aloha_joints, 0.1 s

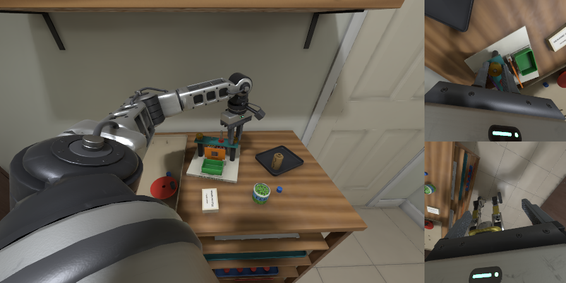R joints 138 45 -107 108 -54 97 -120, 361 -181 365, 0 0 -100, 0 -100 0, 110. L joints 62 64 -56 84 -102 96 -74, 465 424 128, 0 0 -100, -100 0 0, 29. Torso joints 451. Base. Head 53 37. Camera 92 69 498, 48 64 -60, 80 -60 0
[1.085, 1.124, -0.984, 1.471, -1.786, 1.684, -1.299, 0.26, 2.403, 0.785, -1.871, 1.884, -0.935, 1.696, -2.092, 1.00, 0.451, 0.000, 0.000, 0.000, 0.930, 0.647]

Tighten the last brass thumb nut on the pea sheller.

[1.101, 1.125, -1.006, 1.464, -1.782, 1.686, -1.763, 0.00, 2.403, 0.784, -1.871, 1.883, -0.935, 1.696, -2.091, 1.00, 0.451, 0.000, 0.000, 0.000, 0.928, 0.647]
